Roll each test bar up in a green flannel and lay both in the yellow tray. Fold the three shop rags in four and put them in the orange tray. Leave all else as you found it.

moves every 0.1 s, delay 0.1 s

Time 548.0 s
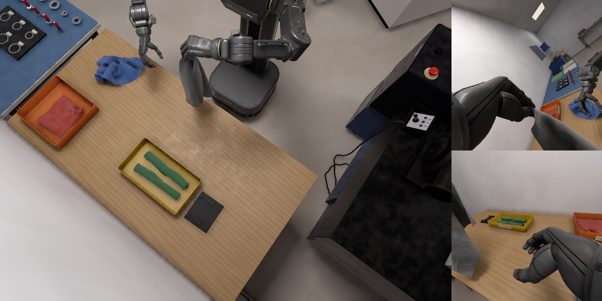C573 R427776436559571461445500417040t512513605i518565605m503566605r490566602l477567592e408755548 L472702395444582513580557481000t511467605i518459605m504458606r490462602l477460592e566720417

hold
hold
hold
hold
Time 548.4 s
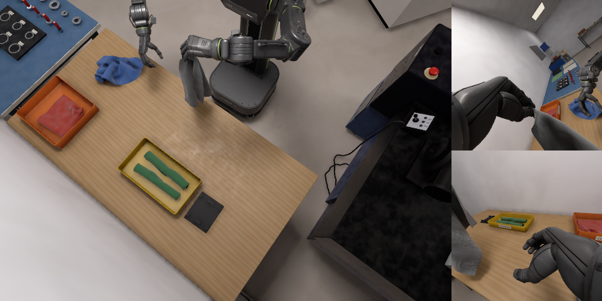C573 R427776436559571461445500417040t512513605i518565605m503566605r490566602l477567592e408755548 L472702395444582513580557481000t511467605i518459605m504458606r490462602l477460592e566720417

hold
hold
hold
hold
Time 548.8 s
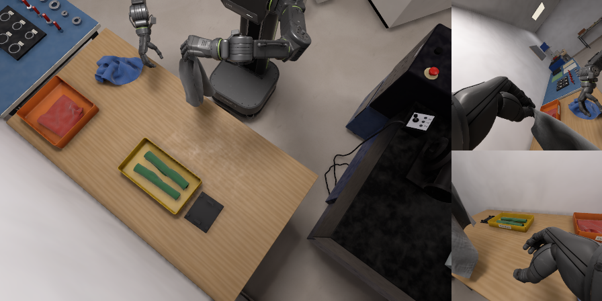C573 R427776436559571461445500417040t512513605i518565605m503566605r490566602l477567592e408755548 L472702395444582513580557481000t511467605i518459605m504458606r490462602l477460592e566720417

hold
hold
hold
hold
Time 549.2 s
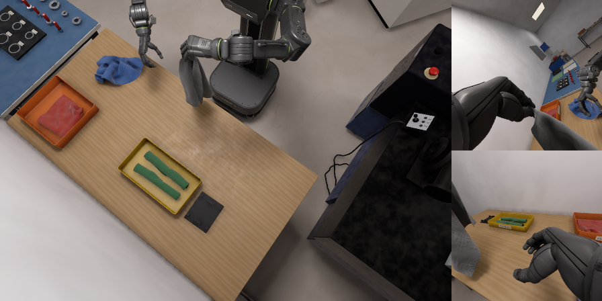C573 R427776436559571461445500417040t512513605i518565605m503566605r490566602l477567592e408755548 L472702395444582513580557481000t511467605i518459605m504458606r490462602l477460592e566720417

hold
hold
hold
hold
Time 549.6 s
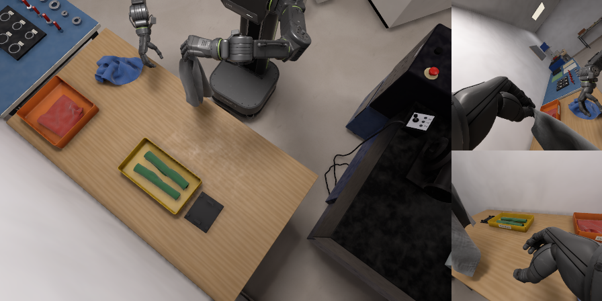C573 R427776436559571461445500417040t512513605i518565605m503566605r490566602l477567592e408755548 L472702395444582513580557481000t511467605i518459605m504458606r490462602l477460592e566720417

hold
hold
R504496486498498498500
R506494472497497495500
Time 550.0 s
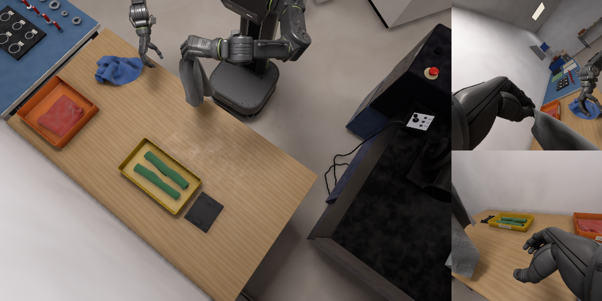C573 R427776436559571461445500417040t512513605i518565605m503566605r490566602l477567592e408755548 L472702395444582513580557481000t511467605i518459605m504458606r490462602l477460592e566720417

R508492460496496493500
R509492457496495493500
R510491457495495493500
R510491458495495493500
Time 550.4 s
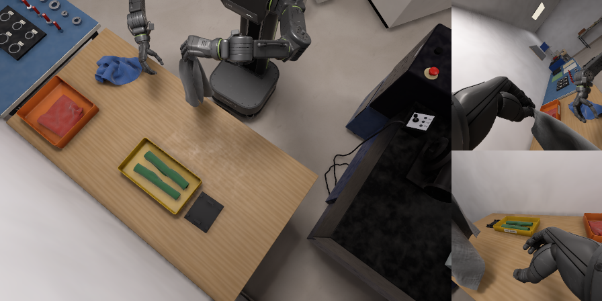C573 R429773423567564462450501414040t512513605i518565605m503566605r490566602l477567592e409757533 L472702395444582513580557481000t511467605i518459605m504458606r490462602l477460592e566720417

R514491459496496493500
R519492460496496494500
R522493460497496495500
R523493461497496495500
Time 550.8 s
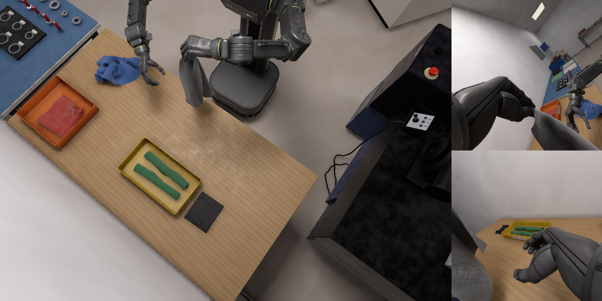C573 R433770410573557463454501411040t512513605i518565605m503566605r490566602l477567592e412759522 L472702395444582513580557481000t511467605i518459605m504458606r490462602l477460592e566720417

R523493461497496495500e520500458
R523493464497496495500e522501459
R516495475e517501471
R509496487e510500485 L501499502
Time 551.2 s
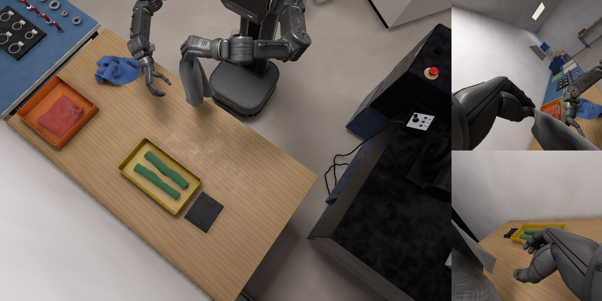C573 R442768395579551466460501408040t512513605i518565605m503566605r490566602l477567592e420760505 L472702395444582513580557481000t511467605i518459605m504458606r490462602l477460592e566720417

R503498497
hold
hold
hold
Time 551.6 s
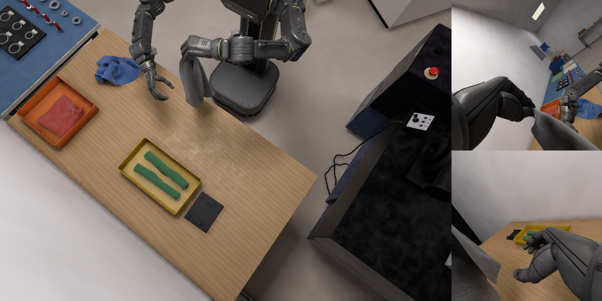C573 R443767393579550466460500408040t512513605i518565605m503566605r490566602l477567592e420760504 L472702395444582513580557481000t511467605i518459605m504458606r490462602l477460592e566720417

hold
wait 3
R502499508498507497500t500502500i499499500m500499500r500496500l500496500
R503498515496515495500t501510499i499496500m500498500
R504498521495520493500t500503500i500498500r500498500l500499500
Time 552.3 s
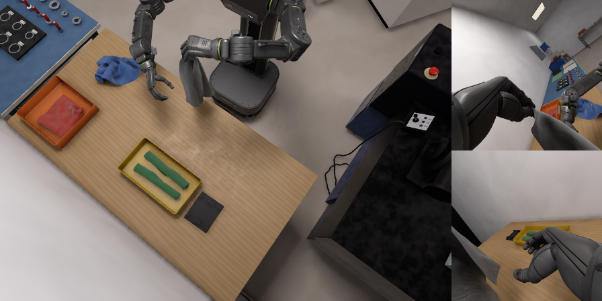C573 R443767393579550464458500409039t512513605i518565605m503565605r490565602l477567592e420760505 L472702395444582513580557481000t511467605i518459605m504458606r490462602l477460592e566720417

R506498524494520492500t500506499i500497500r500499500l500499500
R508498524494519491500t501514497i500492499m500495500
R510498522494519491500t500498500i500499500m500498500
R513499516494519492500
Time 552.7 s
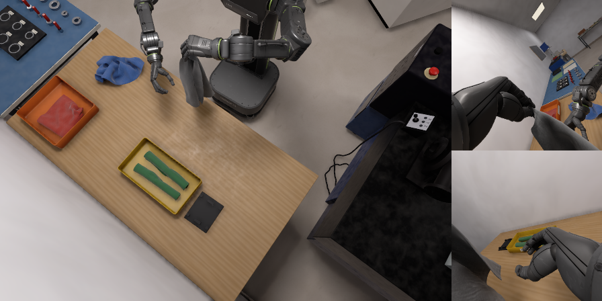C573 R445767401570539441436500423022t513526603i517559605m503561605r490562602l477564592e413760519 L472702395444582513580557481000t511467605i518459605m504458606r490462602l477460592e566720417

R515499510493519494500
R518499506493518495500
R519499504493518495500
R519499504493518495500
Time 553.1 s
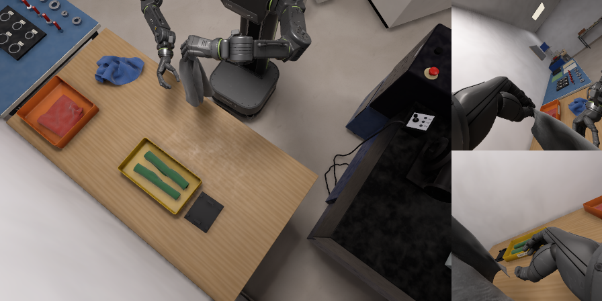C573 R450767404558530424421500439032t513517604i518561605m503562605r490562602l477564592e416774519 L472702395444582513580557481000t511467605i518459605m504458606r490462602l477460592e566720417

R518499503493517495500
R515500499495512497500
R511502493497507498500
R508503489
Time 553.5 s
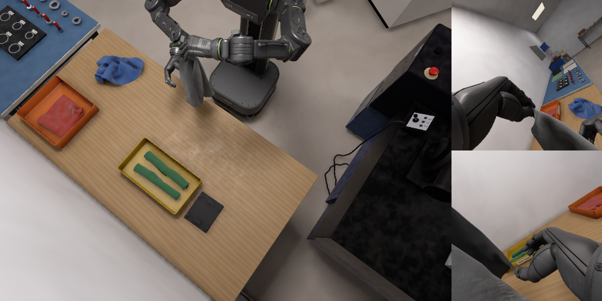C573 R455766404545522413411500454032t513517604i518562605m503562605r490562602l477564592e422783514 L472702395444582513580557481000t511467605i518459605m504458606r490462602l477460592e566720417

R507503488
R507503488
R507503488
R507503488e507498487
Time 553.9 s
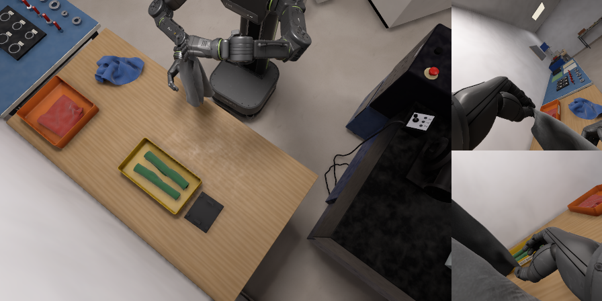C573 R457767400544521413411500455032t513517604i518562605m503562605r490562602l477564592e425784511 L472702395444582513580557481000t511467605i518459605m504458606r490462602l477460592e566720417

R506502489
R504501493
R502500497
hold
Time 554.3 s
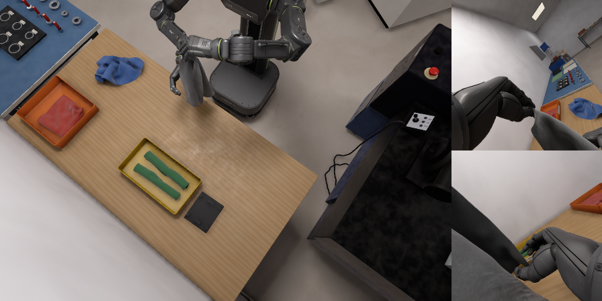C573 R459768396544521413411500455032t513517604i518562605m503562605r490562602l477564592e427783507 L472702395444582513580557481000t511467605i518459605m504458606r490462602l477460592e566720417

hold
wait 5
Rt500504500i500495500m500496500r500495500l500496500
hold
Rt500504500i500495500m500496500r500495500l500495500
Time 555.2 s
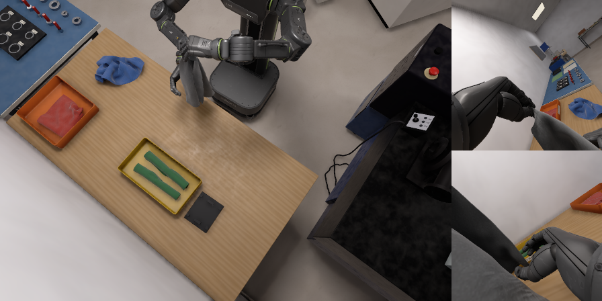C573 R459768395544521413411500455028t513519604i518559605m503560605r490560602l477562592e427783507 L472702395444582513580557481000t511467605i518459605m504458606r490462602l477460592e566720417

Rt500504500i500495500m500496500r500495500l500495500
Ri500495500m500496500r500495500l500495500
Rt500504500i500495500m500496500r500495500l500494500
Rt500504500i500494500m500496500r500495500l500494500
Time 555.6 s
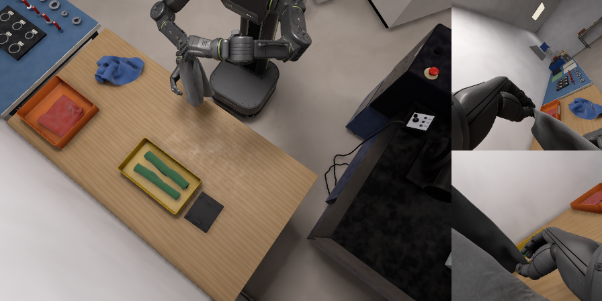C573 R459768395544521413411500455018t513523604i518553605m503555605r490554602l477556592e427783507 L472702395444582513580557481000t511467605i518459605m504458606r490462602l477460592e566720417

Rt500504500i500494500m500496500r500495500l500494500
Rt500504500i500494500m500496500r500495500l500494500
Rt500504500i500494500m500496500r500495500l500494500
Rt500504500i500495499m500495500r500495500l500495500
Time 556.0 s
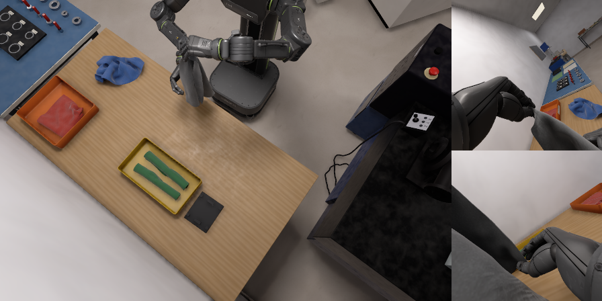C573 R459768395544521413411500455007t513528604i518546606m503549605r490547602l476547592e427783507 L472702395444582513580557481000t511467605i518459605m504458606r490462602l477460592e566720417

Rt500504500i500496499m500495500r500495500
Rt499504500i500497499m500495500r500496500l500497500
Rt500505500i500496499m500495500r500495500l500495500
Rt500506500m500495500r500496500
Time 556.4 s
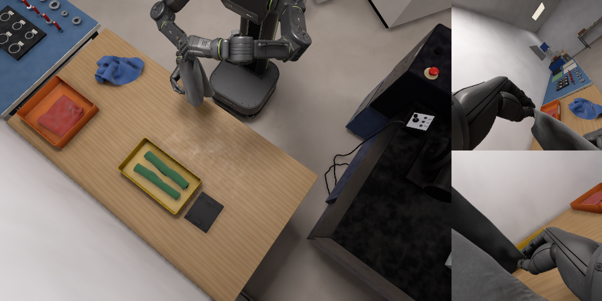C573 R459768395544521413411500455000t513531605i518543606m503543605r490541603l476542592e427783507 L472702395444582513580557481000t511467605i518459605m504458606r490462602l477460592e566720417

Rt500507500i500495499m500495500
Rt500508499m500496500
Rt501512496i499494498m501497499
Rt502529488i498486494m501492496
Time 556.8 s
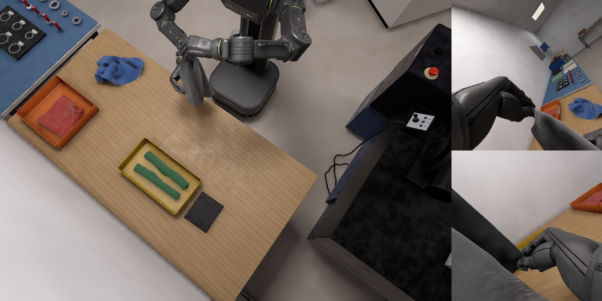C573 R459768395544521413411500455000t513532606i519542606m503541606r490539602l477540592e427783507 L472702395444582513580557481000t511467605i518459605m504458606r490462602l477460592e566720417

Rt505541477i497479489m502488493
Rt506544473i497477487m502487492
Rt507542474m502488493
hold
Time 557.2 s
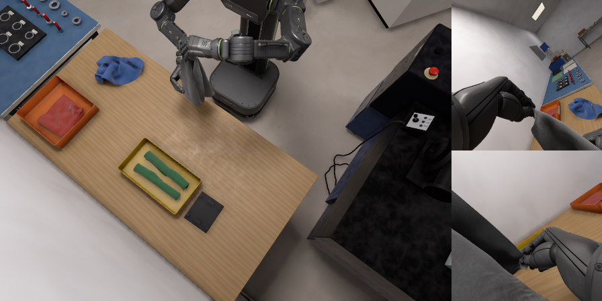C573 R459768395544521413411500455000t513537605i519544606m503538605r490539602l477540592e427783507 L472702395444582513580557481000t511467605i518459605m504458606r490462602l477460592e566720417

hold
R501499502
hold
hold
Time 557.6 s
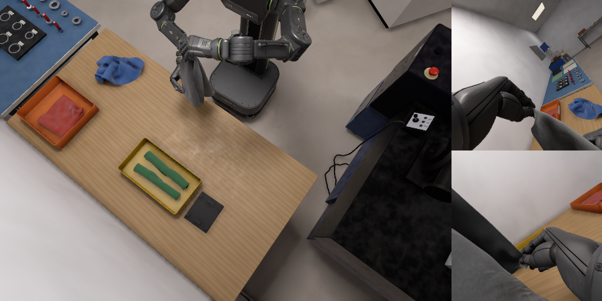C573 R460768396544521413411500455000t513537605i519544606m504538605r490539602l477540592e427783507 L472702395444582513580557481000t511467605i518459605m504458606r490462602l477460592e566720417

hold
hold
hold
hold
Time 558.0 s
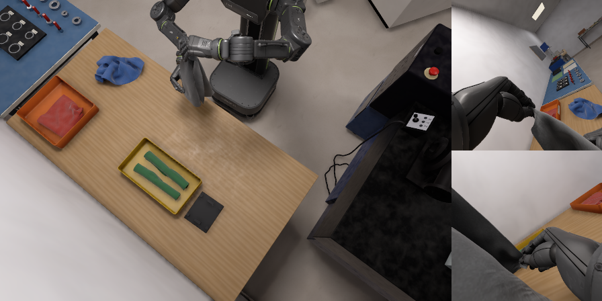C573 R460768396544521413411500455000t513537605i519544606m504538605r490539602l477540592e427783507 L472702395444582513580557481000t511467605i518459605m504458606r490462602l477460592e566720417

hold
hold
hold
R499496502502500502500 L503498498500499500500
R497492503504499505500 L506497494500498500500
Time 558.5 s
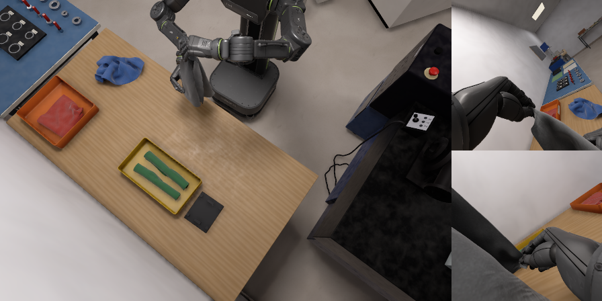C573 R460768396544521413411500455000t513537605i519544606m504538605r490539602l477540592e427783507 L472702395444582513580557481000t511467605i518459605m504458606r490462602l477460592e566720417

R495489503505499507500 L509496490500497500500
R493488503506499508500 L511496488500497499500
R492486503507500509500 L512496487500497499500
R492484503507500509500 L512496486500496499500
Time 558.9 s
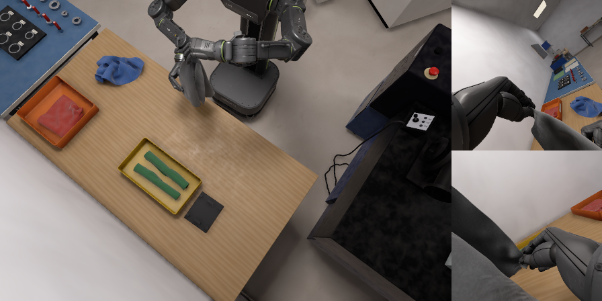C573 R458766396543528414411496454000t513537605i519544606m504538605r490539602l477540592e425779507 L474701391444582512580557483000t511467605i518459605m504458606r490462602l477460592e567719417

R492482503508499510500 L512496485500496499500
R492481503509499511500 L513497484499495499500
R492480503509499512500 L514498483499495499500
R492480503510499512500e495469494 L514499482499495499500
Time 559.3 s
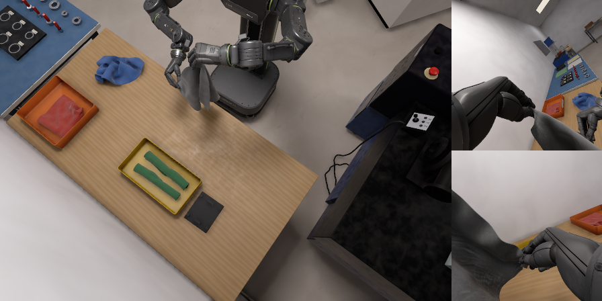C573 R455761397539541418412490453000t513538605i519544606m504538605r490539602l477540592e422771506 L479700386445583509582556487000t511467605i518459605m504458606r490462602l477460592e567718417

R492479502510499512500e496468494 L514501482500495499500
R492478502510499513500e498468493 L513502482500495499500
R492478502510499513500e500471493 L513504481500494499500
R493478502511499513500e502471492 L513505481500494499500
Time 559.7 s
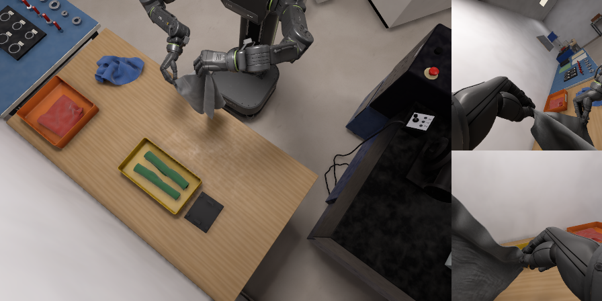C573 R451753397532558425415482450000t513538605i519544606m504538605r490539602l477540592e421758503 L484701378445583505583555493000t511467605i518459605m504458606r490462602l477460592e568718417

R493478501511499514500e503471492 L513508481500494499500
R494479501511499514500e505470492 L513510482500494499500
R495479500511499514500e506467492 L512512482499494499500
R496480500511499514500e507463493 L512512482499494499500
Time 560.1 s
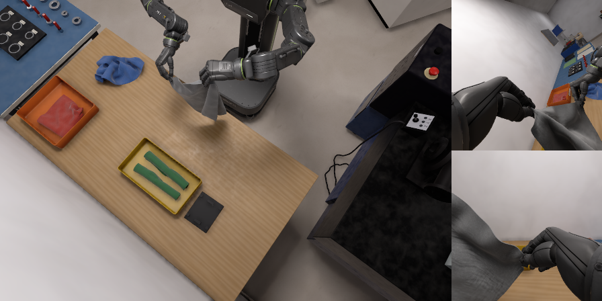C573 R449747398522572434419475446000t513539604i519544606m504538605r490539602l477540592e422747501 L488704370446584502584554499000t511467605i518459605m504458606r490462602l477460592e569719417

R496481499511499514500e508461495 L511514483500495498500
R496482499510499514500t505536476e510460495 L510516484500495498500
R497483499510499513500e512462495 L509518485500495499500
R497483499510499513500e514464495 L509519485500494499500
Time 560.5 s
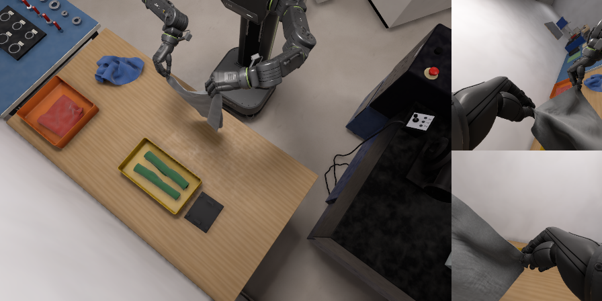C573 R447741397510582444425469442000t513539604i519544606m504538605r490539602l477540592e425733499 L492709364447585498585553504000t511467605i518459605m504458606r490462602l477460592e571721416

R498484499510500513500e516466495 L508520485500494499500
R499485498510499513500e518468494 L507520486500495499500
R499486498510499512500e519470494 L506520488500495499500
R500488497509499511500e520472494 L505520489499495499500
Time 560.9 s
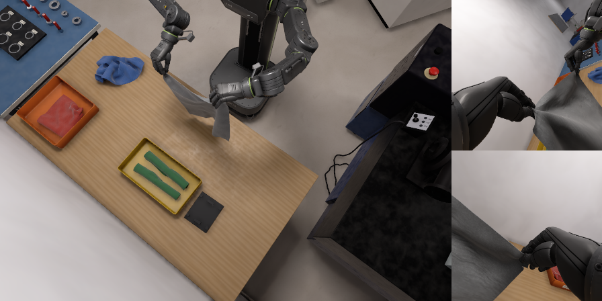C573 R446737396498588453430466438000t514539604i519545606m504538605r490539602l477540592e429724498 L494716358448586495585552509000t511467605i518459605m504458606r490462602l477460592e573724415

R501488497508500511500e521474494 L504520490499496499500
R501489498508500511500e522477494 L504520490500496499500
R501490498508500510500e521481493 L504518492500496499500
R501490498507499509500e519485493 L503518493500496499500
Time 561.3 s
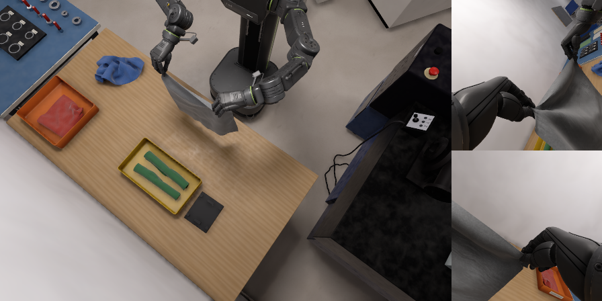C573 R446733395485592464436463433000t514540604i519545606m504538605r490539602l477540592e438713496 L496724353450586492585551514000t511467605i518459605m504458606r490462602l477460592e576728414

R501491498506499508500e518488493 L502515494500497499500
R501492498505499507500e516491494 L502513495500497499500
Re511495495 L501509498
hold
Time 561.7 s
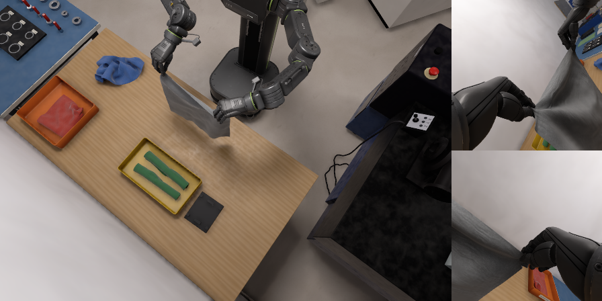C573 R446730394477593471440463429000t514540604i519545606m504538605r490539602l477540592e443709494 L497729350451587491585550517000t511467605i518459605m504458607r490462602l477460592e577731413

hold
hold
hold
hold
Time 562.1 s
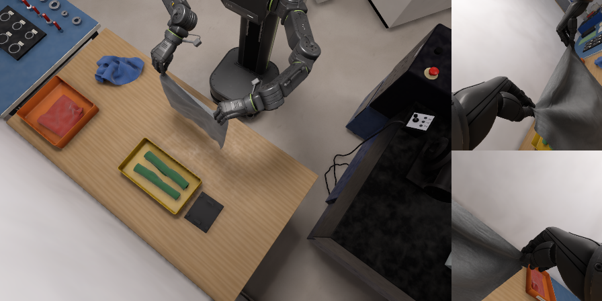C573 R446730394476593471440463429000t514540604i519545606m504538605r490539602l477540592e443709494 L497730350451587490585550518000t511467605i518459605m504458607r490462602l477460592e578731413

hold
hold
hold
hold
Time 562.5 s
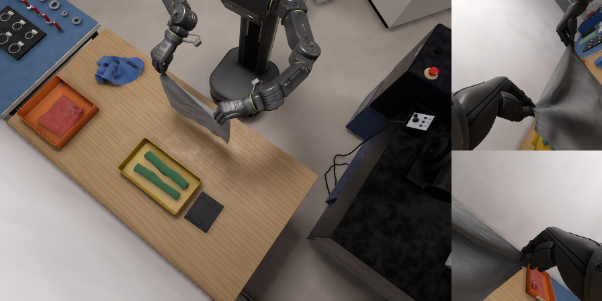C573 R446730393476593471440463429000t514540604i519545606m504538605r490539602l477540592e443709494 L497730350451587490585550518000t511467605i518459605m504458607r490462602l477460592e578731413

hold
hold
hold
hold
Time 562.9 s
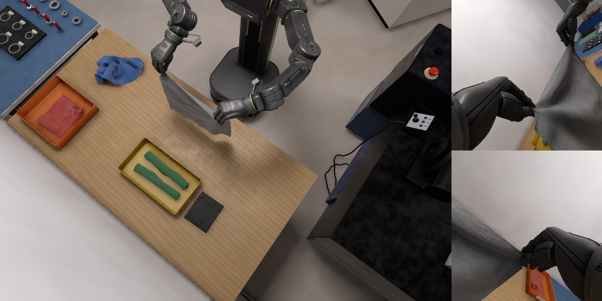C573 R446730394476593471440463429000t514540604i519545606m504538605r490539602l477540592e443709494 L497730350451587490585550518000t511467605i518459605m504458607r490462602l477460592e578731413

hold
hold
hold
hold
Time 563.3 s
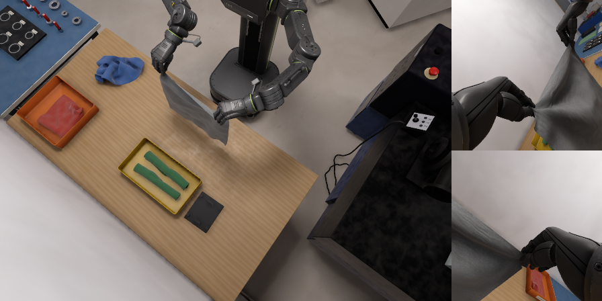C573 R446730394476593471440463429000t514540604i519545606m504538605r490539602l477540592e443709494 L497730350451587490585550518000t511467605i518459605m504458607r490462602l477460592e578731413

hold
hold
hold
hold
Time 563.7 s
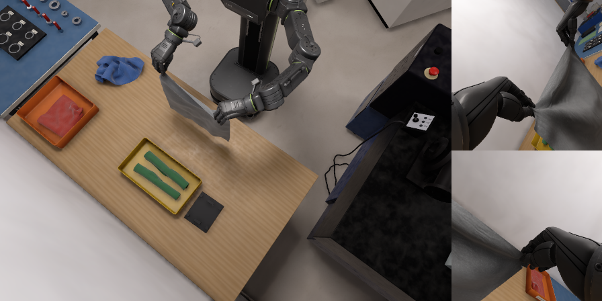C573 R446730394476593471440463429000t514540604i519545606m504538605r490539602l477540592e443709494 L497730350451587490585550518000t511467605i518459605m504458607r490462602l477460592e578731413

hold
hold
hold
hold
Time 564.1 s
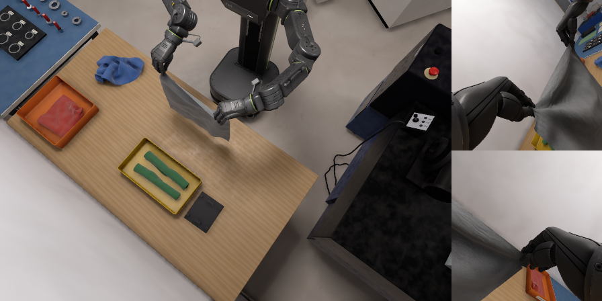C573 R446730394476593471440463429000t514540604i519545606m504538605r490539602l477540592e443709494 L497730350451587490585550518000t511467605i518459605m504458607r490462602l477460592e578731413

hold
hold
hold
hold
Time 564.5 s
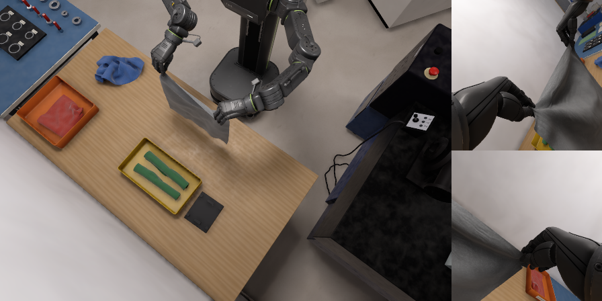C573 R446730394476593471440463429000t514540604i519545606m504538605r490539602l477540592e443709494 L497730350451587490585550518000t511467605i518459605m504458607r490462602l477460592e578731413

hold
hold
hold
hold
